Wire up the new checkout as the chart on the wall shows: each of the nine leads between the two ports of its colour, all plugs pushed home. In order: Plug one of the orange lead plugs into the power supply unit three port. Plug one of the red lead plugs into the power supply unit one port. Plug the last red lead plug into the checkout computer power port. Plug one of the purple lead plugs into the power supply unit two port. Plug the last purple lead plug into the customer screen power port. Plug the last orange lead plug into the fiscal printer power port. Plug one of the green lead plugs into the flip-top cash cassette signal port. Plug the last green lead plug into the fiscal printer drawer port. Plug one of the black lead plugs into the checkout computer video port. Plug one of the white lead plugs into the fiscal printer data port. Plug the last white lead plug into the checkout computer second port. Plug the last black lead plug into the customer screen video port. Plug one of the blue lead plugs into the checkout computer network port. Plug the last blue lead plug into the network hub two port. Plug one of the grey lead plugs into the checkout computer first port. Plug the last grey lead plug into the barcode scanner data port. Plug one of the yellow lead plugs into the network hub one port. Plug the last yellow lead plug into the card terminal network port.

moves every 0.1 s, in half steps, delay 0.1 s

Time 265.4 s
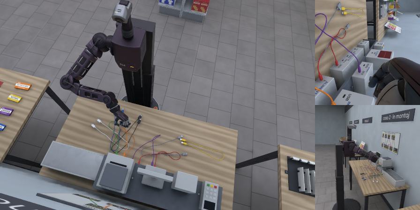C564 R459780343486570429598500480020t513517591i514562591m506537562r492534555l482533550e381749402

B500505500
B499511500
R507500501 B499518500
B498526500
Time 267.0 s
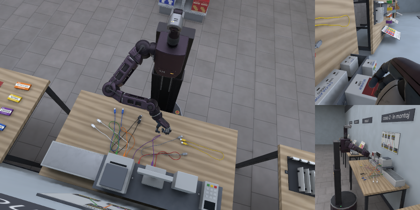C564 R530780332486570430598500481020t513517591i514562591m506537562r492534555l482533550e455749389

B495574500
B495574500
B496571500
B496570500
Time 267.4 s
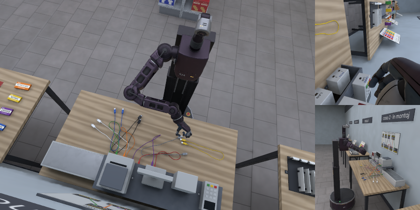C564 R561780327486570430598500481020t513517591i514562591m506537562r492534555l482533550e486749384

B496568500
B496565500
B496561500
B496556500
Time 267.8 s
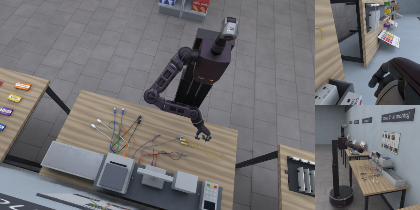C564 R590780322486570430598500481020t513517591i514562591m506537562r492534555l482533550e514749380

B497552500
B497547500
B497542500
B498536500
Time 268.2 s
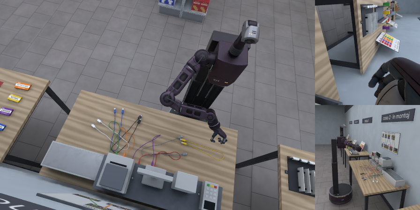C564 R611780318486570430598500481020t513517591i514562591m506537562r492534555l482533550e535749377

B498529500
B498523500
B499516500
B500509500
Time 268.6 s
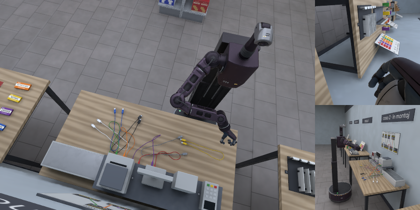C564 R623780317486570430598500481020t513517591i514562591m506537562r492534555l482533550e545749375

hold
hold
hold
hold
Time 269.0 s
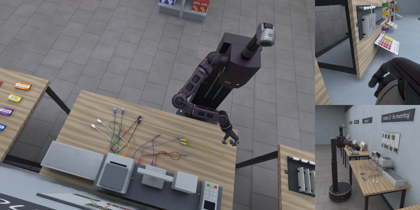C564 R624780316486570430598500481020t513517591i514562591m506537562r492534555l482533550e546749375

hold
hold
R503502501
R500506504506500498500
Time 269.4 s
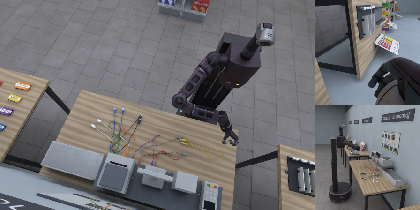C564 R624780316486570430598500481020t513517591i514562591m506537562r492534555l482533550e546749375

R500514511510498493500
R500522515518498490500
R501528522522498486500
R500532526529498481500
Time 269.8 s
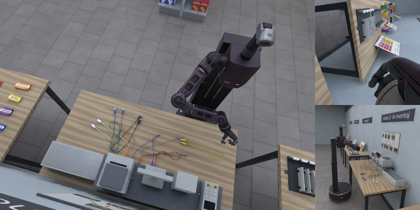C564 R624784319490576436598497481020t513517591i514562591m506537562r492534555l482533550e544750377

R497536529535500474500
R495536533539504468500
R493530534540508461500
R491522530541512454500
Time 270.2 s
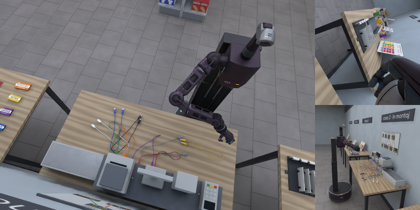C564 R623791325506589456596483478020t513517591i514562591m506537562r492534555l482533550e540751382

R488516523543518449500
R479508511542528445500
R464502498540538441500
R450498485537548440500
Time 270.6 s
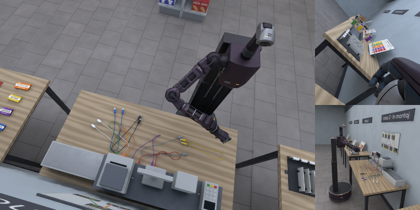C564 R620794329534592479580460456020t513517591i514562591m506537562r492534555l482533550e535753390

R428500470535558439500e473506553
R406506458534568442500e473500553
R376514449532580447500
R350526451530588454500e476498556
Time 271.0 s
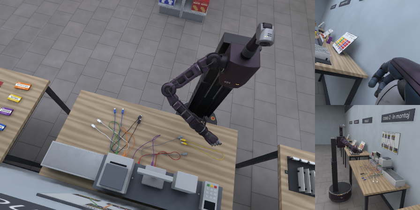C564 R605794323561576479534451420020t513517591i514562591m506537562r492534555l482533550e530753401

R325540462531594461500
R302556481532598469500
R288564504532600478500e479486553
R283572533535600485500e482486549
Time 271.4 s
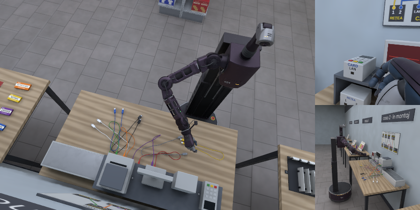C564 R568803315558568455466469411020t513517591i514562591m506537562r492534555l482533550e525751411

R285576562537600490500e484484548
R296574588539596494500
R313568611540590496500
R334556626540584498500
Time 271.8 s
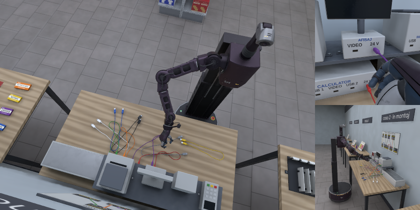C564 R520819331524580445412494454020t513517591i514562591m506537562r492534555l482533550e522747420

R357546638539578500500
R383536638537570499500
R407528632534562498500
R428518620532554497500
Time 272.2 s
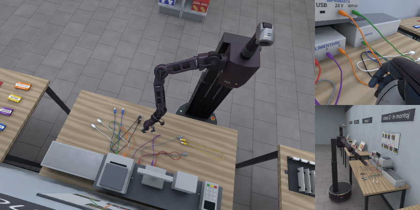C564 R496827356502591458400501496020t513517591i514562591m506537562r492534555l482533550e520743426

R448510605529546496500
R461504587523536499500
R478502564517526499500
R487502545513518499500
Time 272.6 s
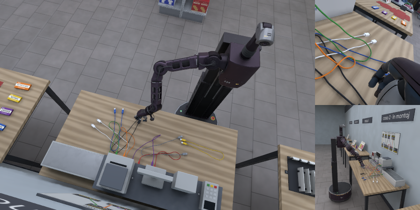C564 R485829377494597476403500525020t513517591i514562591m506537562r492534555l482533550e519740429

R495500524508510499500
R499500507504504498500
R502498499
hold
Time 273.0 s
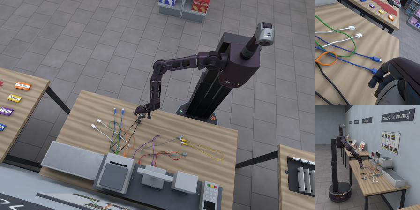C564 R483830381493598481405500532020t513517591i514562591m506537562r492534555l482533550e519740430

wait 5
R502498499
hold
hold
R500526491498504501500t500502500i500499500
R497554484498508501500t501506498i501494498m500500499r500500499l500500499
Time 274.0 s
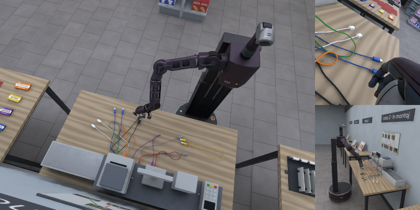C564 R483830381493598480405500532020t513517591i514562591m506537562r492534555l482533550e519741429

R498574479500510500500t500503499i500497499m499500500r500500499l501500500
R496574480500510500500t501508498i501492498m500500498r500500498l500500499
R498566486499508503500t500499501i500502501m500500501r500500501l500500501
R501552493t500498501
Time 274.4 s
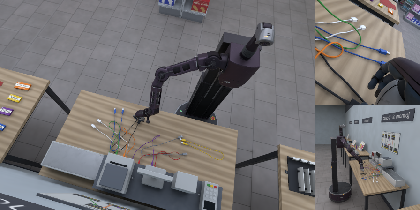C564 R482844377493598480408501538011t514523589i515556590m505537561r492534554l482533549e525754420

R503530497
R502512499500502500500
hold
hold
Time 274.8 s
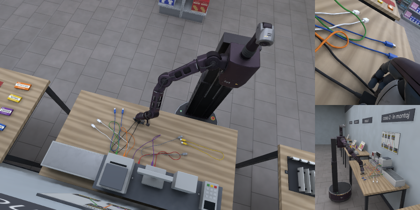C564 R482850376492598480408500540016t514520590i514560591m505537563r492534556l482533550e527758418

R503498501
R503500501
R503504501
R502508499
R502508499
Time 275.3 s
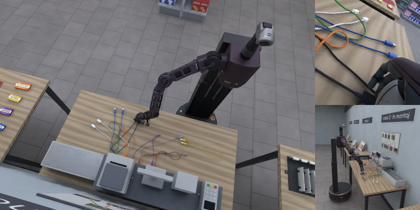C564 R482850376492598480408500540016t514520590i514560591m505537563r492534556l482533550e528759417

R502506499
R501506502
R501506502
R503506501
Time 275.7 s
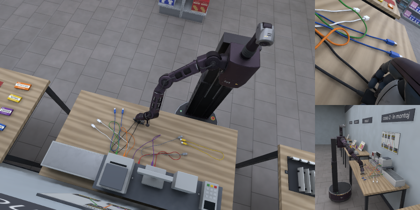C564 R482852377492598480408500540016t514520590i514560591m505537563r492534556l482533550e529760416

R502504499
hold
hold
hold
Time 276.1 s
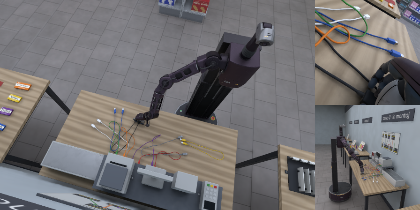C564 R482853376492598480408500540016t514520590i514560591m505537563r492534556l482533550e530761416

R502498504
R499498507
R499500507
hold
hold
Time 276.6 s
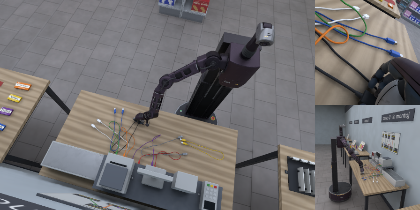C564 R481853377492598480408500540016t514520590i514560591m505537563r492534556l482533550e529761416

hold
Rt501505500i500495500
hold
hold
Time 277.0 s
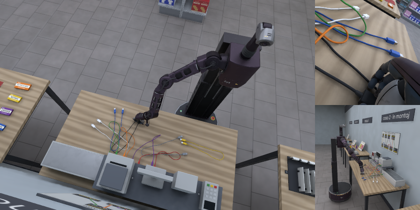C564 R481853377492598480408500540012t514522590i514556591m505537563r492534556l482533550e529761416

Rt500502500i500495500
hold
Rt499497500i500499500
Rt500502499i501497499m500500499r500500499l501500499
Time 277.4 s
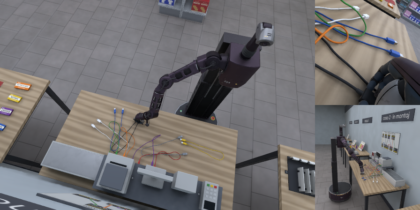C564 R481853377492598480408500540010t514523591i515554592m505537563r492534556l482533550e529761416

Rt500505498i501494498m500500497r500500497l501500498
Rt501507497i501493497
Rt501507497i501493497m500500497l500500498
Rm500500497r500500498l500500498
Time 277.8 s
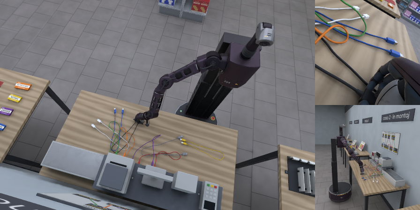C564 R481853377492598480408500540008t514524590i515553591m505537559r492534553l482533548e529761416

Rr500500498
R507498501504490498500m500500497r500500498l501500498
R518498501512476497500
R527498501520462496500i501493497m500500497r500500498l500500498
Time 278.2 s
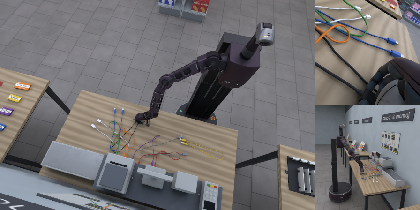C564 R483853378495599484405500530008t515524590i515553592m505537556r492534551l483533546e529760417

R531498502526452495500
R534498503531442495500
R536498502534436498500m500501498r500501498l500501499
R537498504536434502500
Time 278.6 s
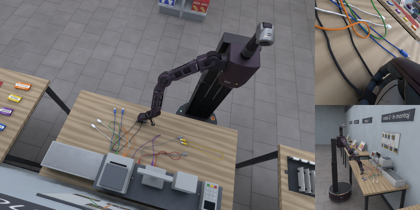C564 R489853379499600502400499496008t515524590i515553592m506537554r492534549l482533544e527757419

R537500504538430508500
R534500503538430512500
R529500503536430517500t500507498r500501499l500501499
R525502502533432521500
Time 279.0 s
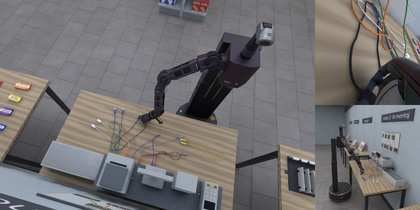C564 R495853380485596524414499450008t515524590i515553592m505538553r492535548l482534544e526755420

R519502505532434523500e500500496
R513502505529438527500
R503502507523446529500
R498502505517460523500
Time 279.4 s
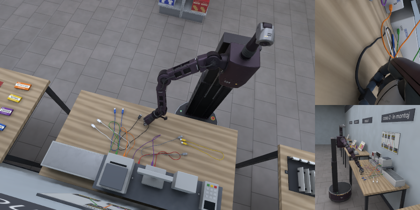C564 R496852381456585530443499418009t515524590i515553592m505538553r492535547l482535543e526756420

R497502503508480514500
hold
hold
R498502505506494508500t500505498i501494498
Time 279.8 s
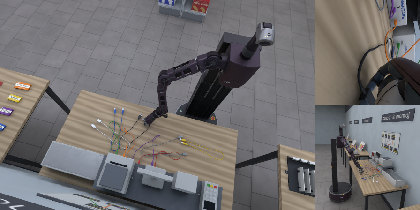C564 R495853381449581529450499413009t515524591i515553591m505538553r492535547l482535543e526756420

R494502507512488519500t500502499i500498499
R496502506514490522500t500499500i500501500
R499502503511496519500
R503502501506500513500t500499500
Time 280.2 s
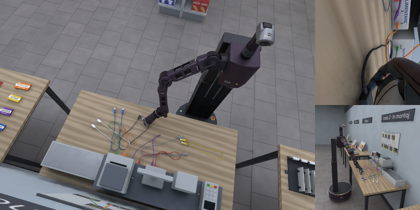C564 R494853382438572531455500411010t515524590i515554592m505538553r492535547l482535543e528759419

hold
hold
hold
Rt500507498i501493497m500499508r500499507l501498506
Rt501512495i502488494m500499506r500499504l501498504
